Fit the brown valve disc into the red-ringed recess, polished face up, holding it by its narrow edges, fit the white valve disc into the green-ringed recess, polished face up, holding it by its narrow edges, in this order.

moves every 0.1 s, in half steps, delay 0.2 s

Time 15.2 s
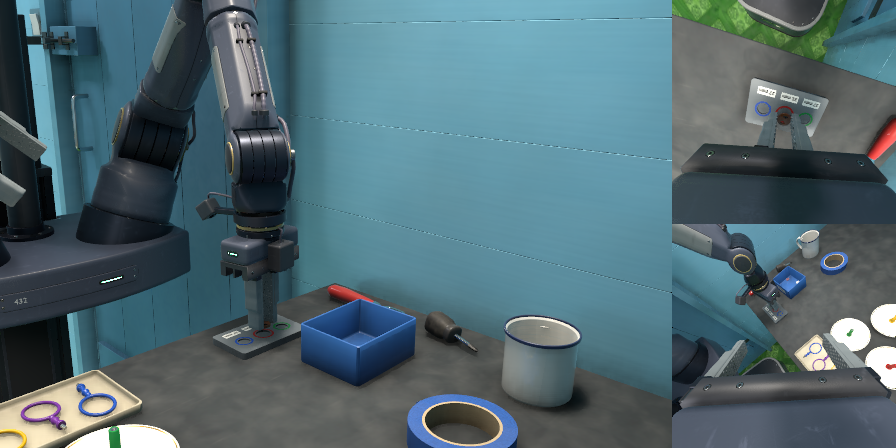C515 R418535421568567530521521405110e324461449 L474594459501600500553500585020e455475505

L499508503
hold
hold
hold
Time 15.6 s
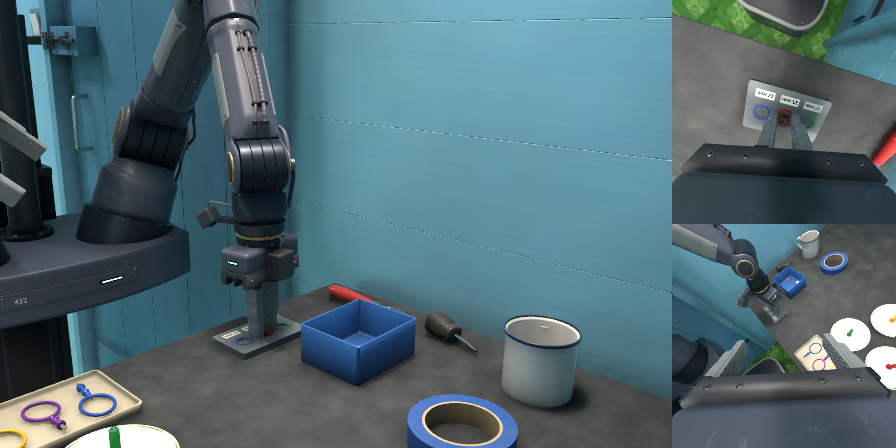C515 R418535421568567530521521405110e324461449 L474598459501600500553500585020e456477504

L498498501499500498507
hold
L500500500500500500500
L501500502
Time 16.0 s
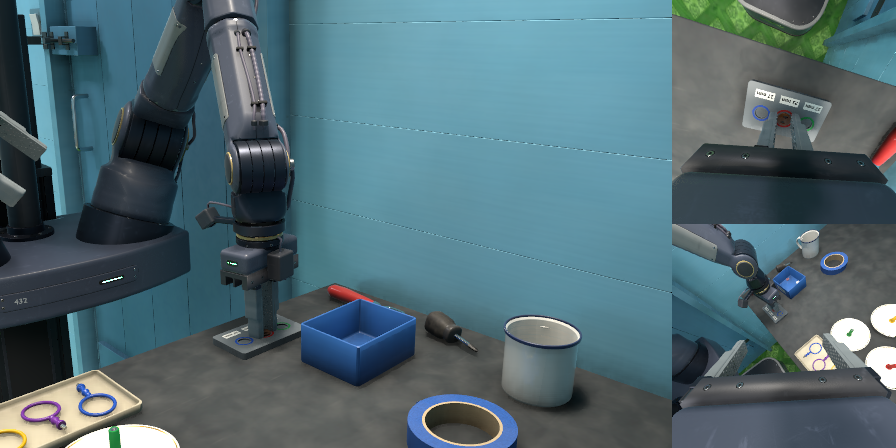C515 R418535421568567530522521405110e324461449 L474598459501600499553500584020e456477504

hold
hold
hold
L498498501
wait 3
L501482502499502498497
L504462500496502498500
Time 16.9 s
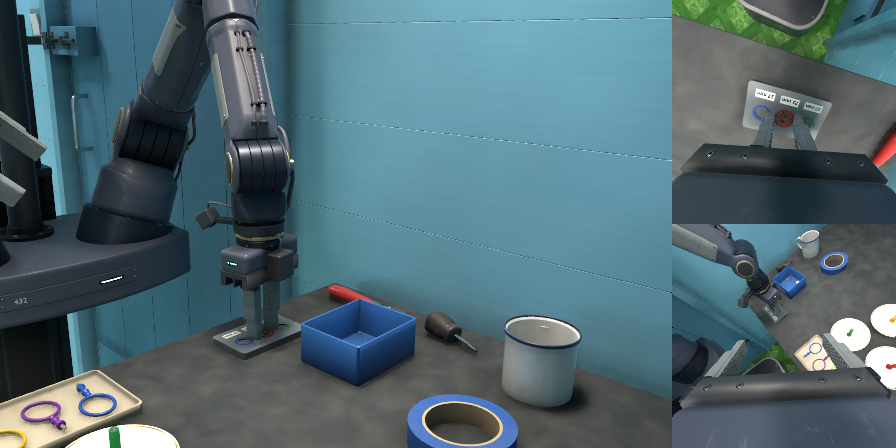C515 R418535421568567530522521405110e324461449 L474598459501600500553500585027e456477503

L515444493494504494500
L530434484493508492500
L555436471491510489500
L575450461488510488500
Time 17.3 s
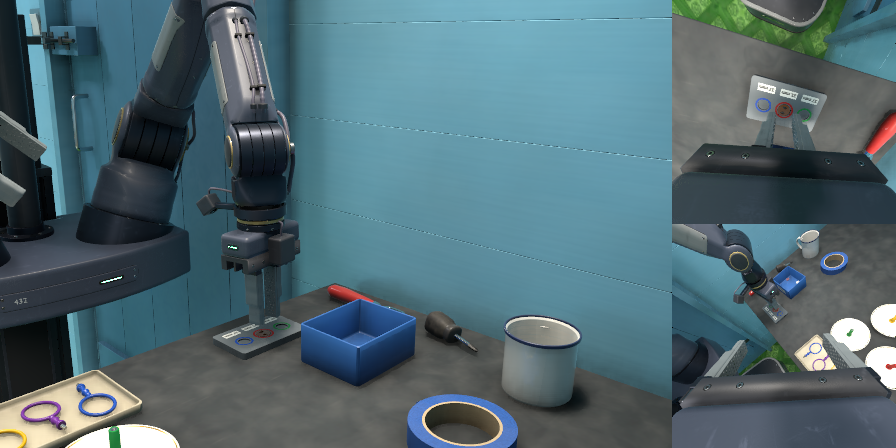C515 R418535421568567530522521405110e324461449 L476591458503600497555501583024e454473508

L585466455488510488500
L587482454491510489500
L582494457491510489500
L573504463489508490500
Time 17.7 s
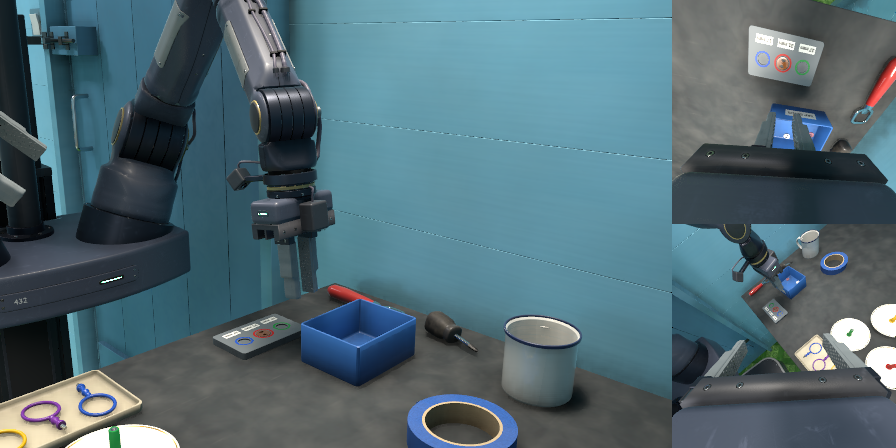C515 R418535421568567530521521405110e324461449 L491579450511599489561502579024e456473511

L552508471492506491500
L534508482494504494500
L515506491
hold
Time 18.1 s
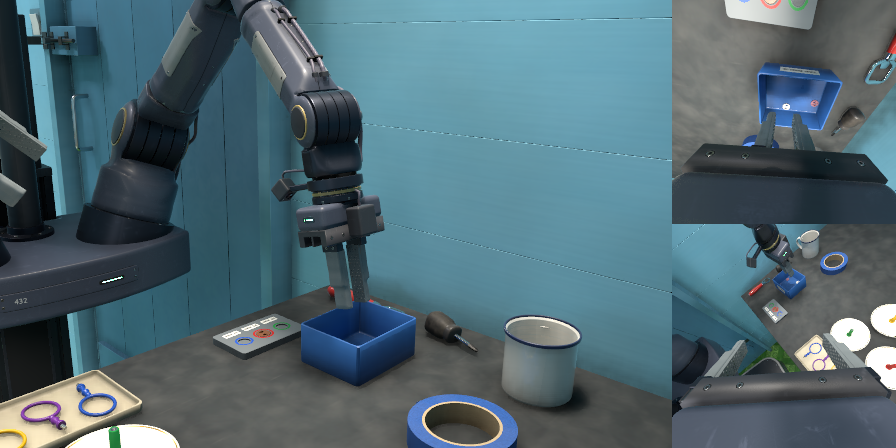C515 R418535421568567530521521405110e324461449 L506580441517597482566502575024e462479507

hold
L499498503
hold
hold
hold
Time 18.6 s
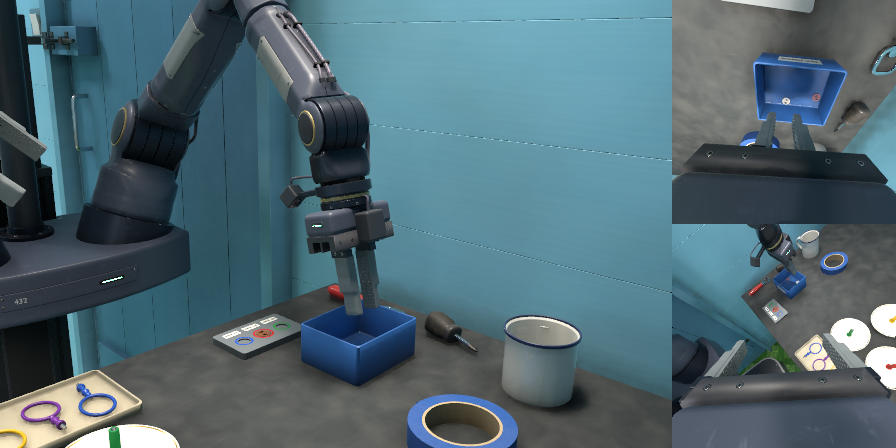C515 R418535421568567530522521405110e324461449 L509581440517597481567503574024e463480507

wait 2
L503512501505500504500
L506526499512500509500
L509542495519500516500
L509548492521502520500
L509552495518500517500
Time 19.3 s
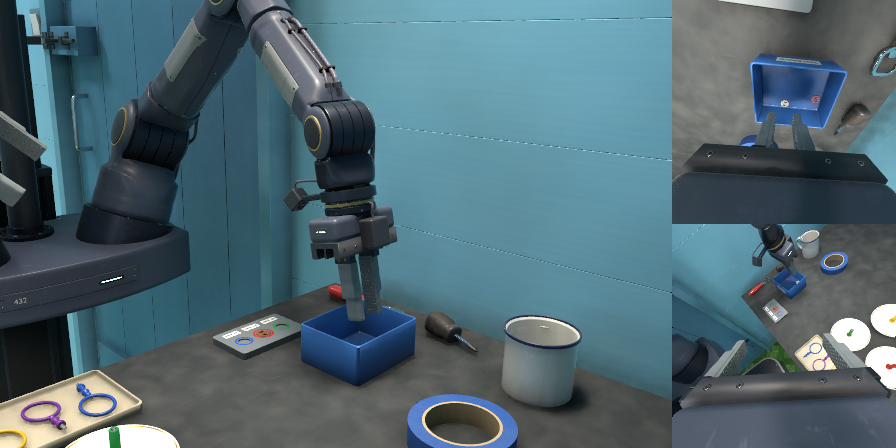C515 R418535421568567530521521405110e324461449 L509584440514598485567502574024e465483504

L505546497513500513500
L500532500
L498522501
L499510503
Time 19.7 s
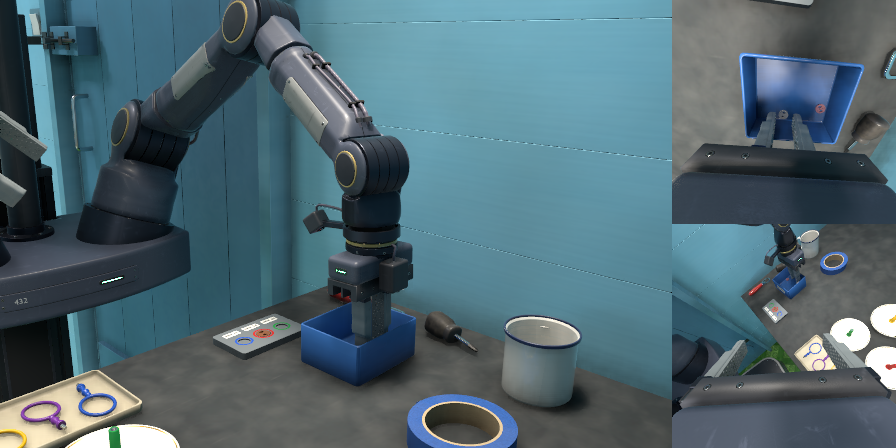C515 R418535421568567530521521405110e324461449 L511594438501600498567500574024e471497495

L501502502
hold
hold
L498502501
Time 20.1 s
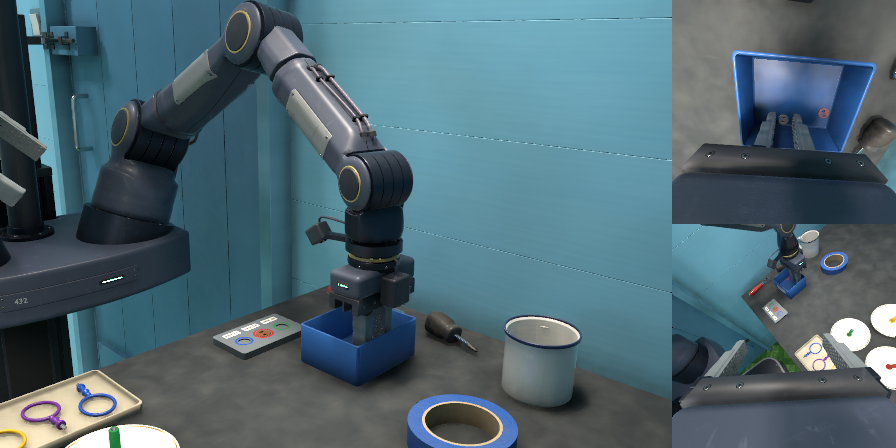C515 R418535421568567530521521405110e324461450 L511598438501600499567500574024e472499494

L498506501
L498506501502500499500
hold
L498500501500500500500
L499500503500500500497
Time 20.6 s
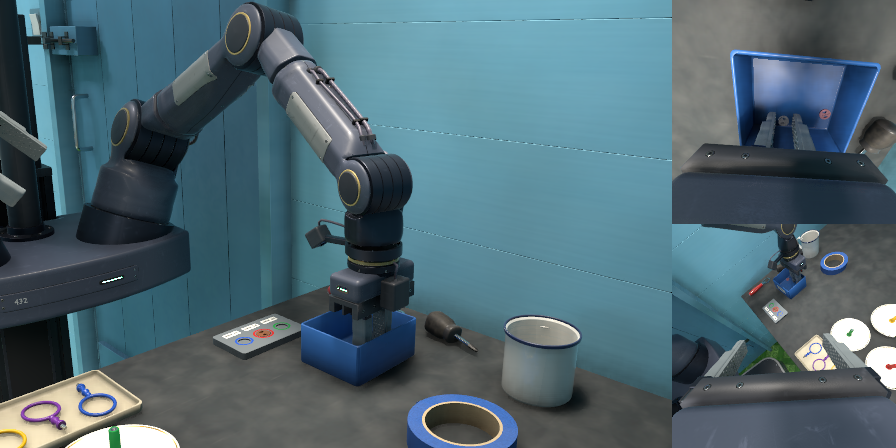C515 R418535421568567530521521405110e324461449 L511599438501600499567500574024e472499494

hold
hold
L498498501500500500496
hold
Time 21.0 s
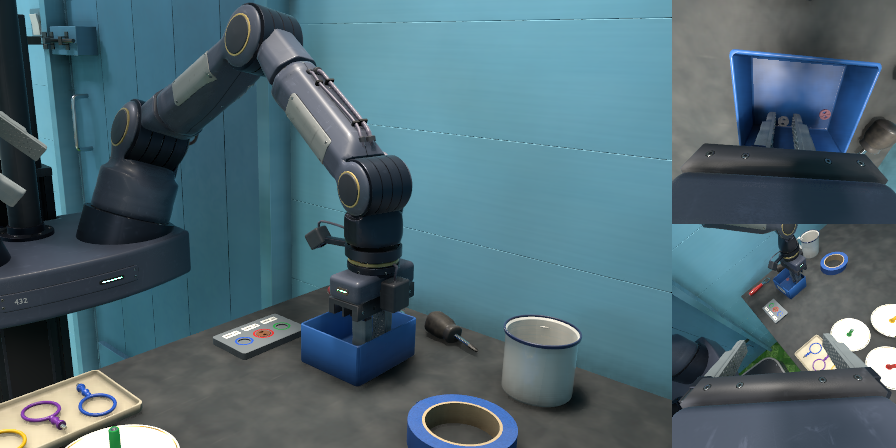C515 R418535421568567530522521405110e324461449 L511599438501600500567499574021e472500494

L498500501498500501497
hold
L501498502500500500497
hold
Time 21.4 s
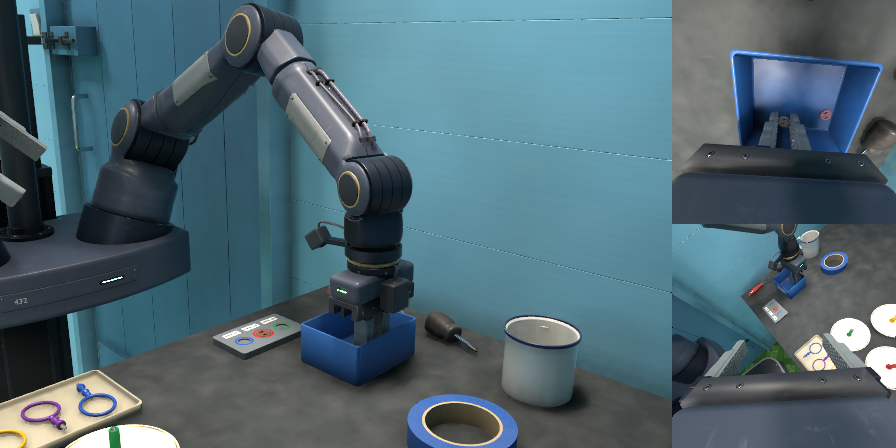C515 R418535421568567530522521405110e324461449 L511599438501600499567500574017e472500494

hold
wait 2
L498488504
L496474505
L492458510
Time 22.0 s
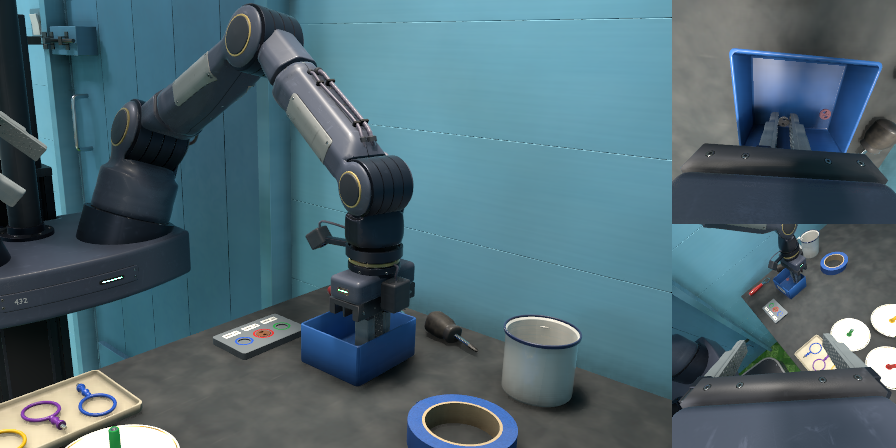C515 R418535421568567530522521405110e324461449 L511599438501600500567500574015e472500494

L487446517
L470444532
L450450545
L437464555
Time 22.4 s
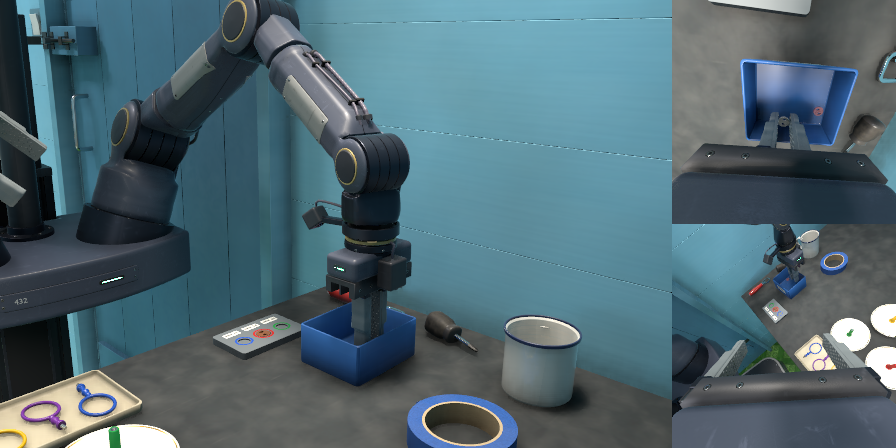C515 R418535421568567530522521405110e324461449 L510591440501600499567500574015e470494497

L430478559
L430496559
L429508557
L433522555
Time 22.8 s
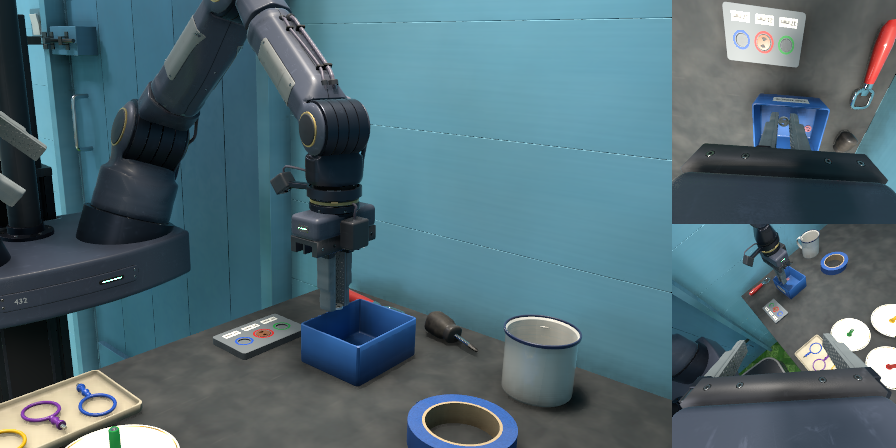C515 R418535421568567530522521405110e324461449 L497583451501600499567500574015e463480507

L440532548
L456536536
L474534523
L487528513
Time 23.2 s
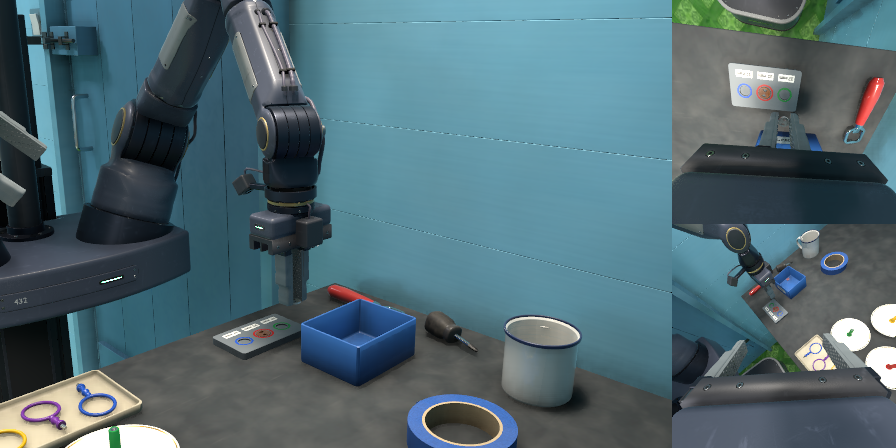C515 R418535421568567530522521405110e324461449 L483588463501600499567500574015e458474513

L494518506
L499508503
hold
hold
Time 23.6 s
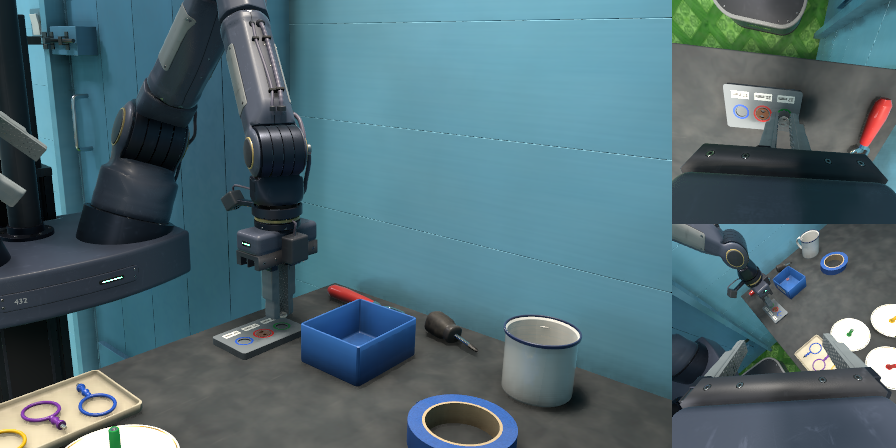C515 R418535421568567530521521405110e324461449 L479594466501600500567500574015e459474511

hold
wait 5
L498510501
L497518502
L499516503
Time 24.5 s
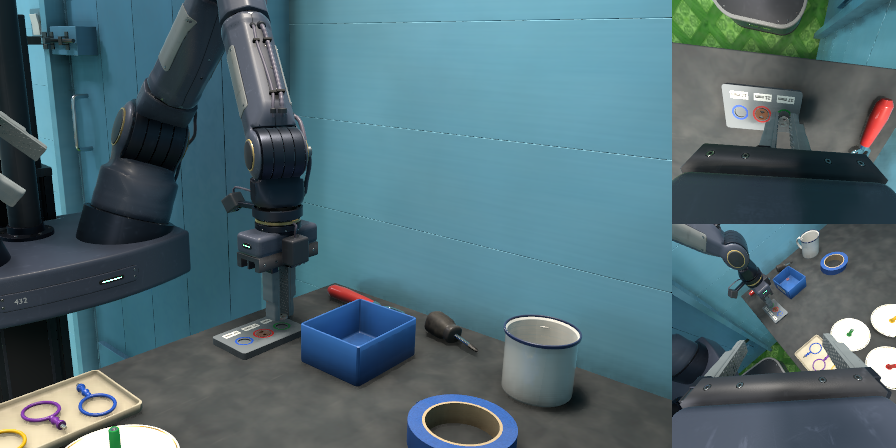C515 R418535421568567530522521405110e324461449 L480594465501600499567500574015e459475511

L499508503
hold
L498500501
hold
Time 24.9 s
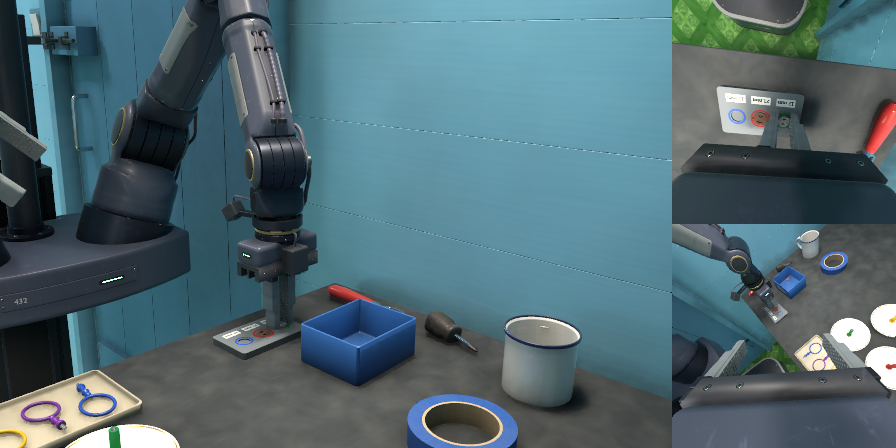C515 R418535421568567530521521405110e324461449 L479598466501600500567500574015e460476509

hold
L500498500500500500507
hold
hold
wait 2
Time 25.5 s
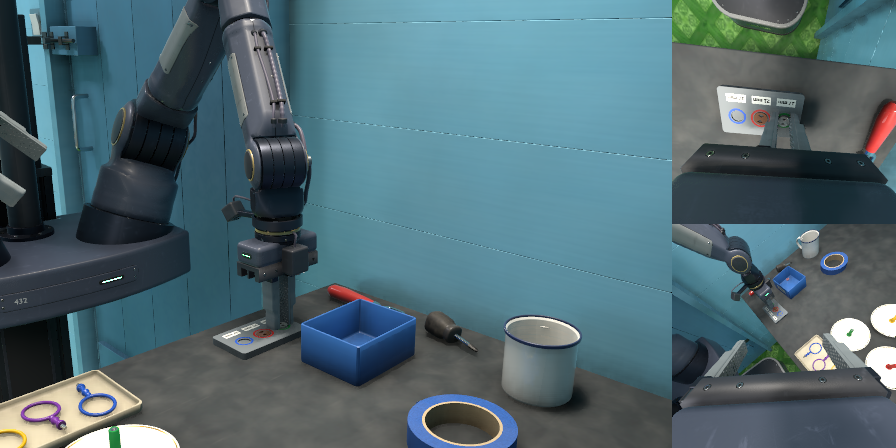C515 R418535421568567530521521405110e324461449 L480598465501600500567500574015e460476509

hold
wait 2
L499484503499500498540
L498466504497500495540
L493444504492500486540
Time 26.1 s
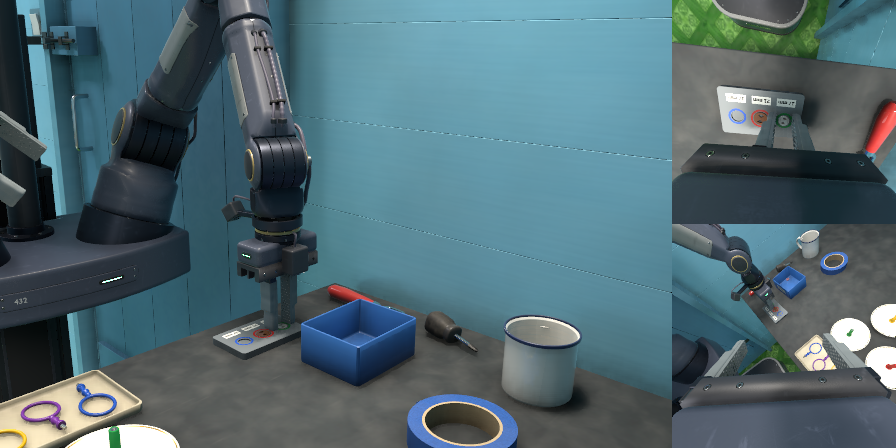C515 R418535421568567530521521405110e324461449 L479597465501600500567500574029e460476509

L488432507488500479540
L479420512483500473540
L471420518484500470540e429450571
L463428520485500472540
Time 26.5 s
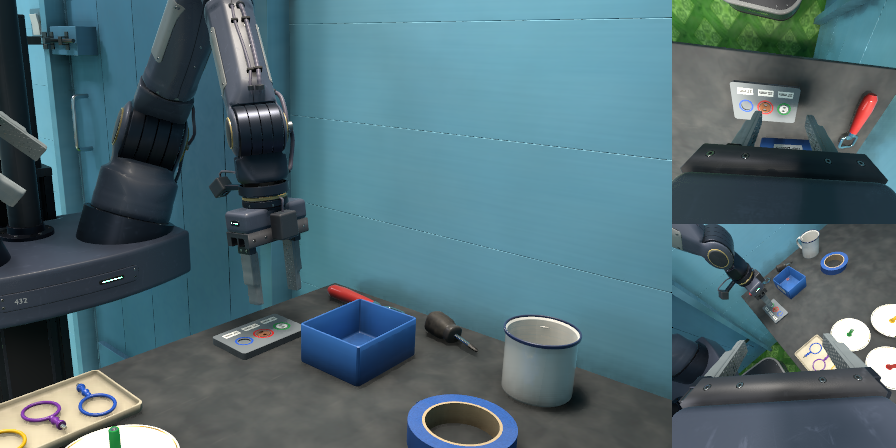C515 R418535421568567530522521405110e324461449 L478585467513599492567497574064e452469516

L464440522485500476500
L471456518490500483500
L479472512494498487500
L488488507
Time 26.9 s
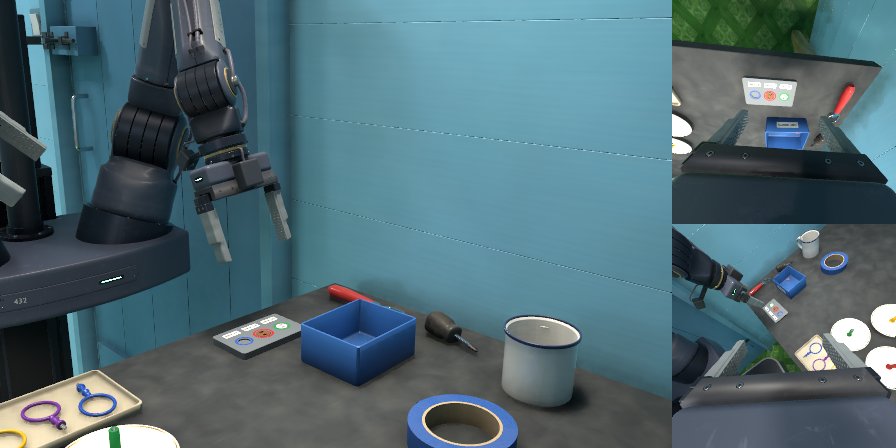C515 R418535421568567530522521405110e324461449 L470570471532593481566493575102e438460532

L496496505499500498500
hold
hold
hold
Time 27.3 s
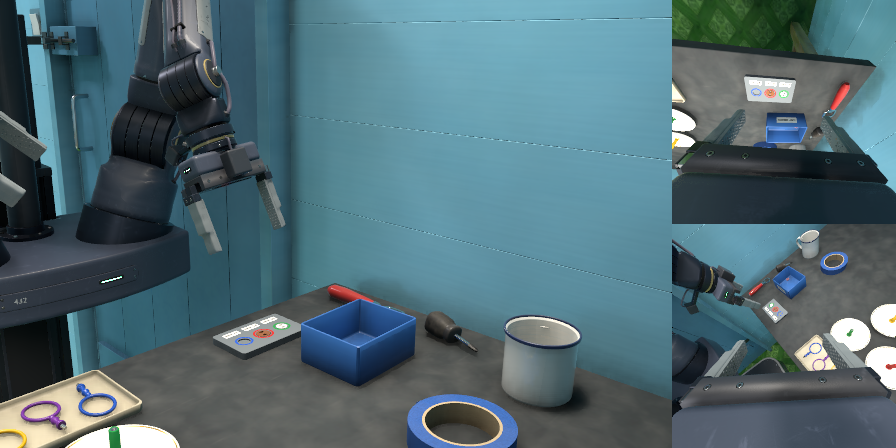C515 R418535421568567530522521405110e324461449 L469568472536591479565491575110e435459537

hold
hold
hold
hold
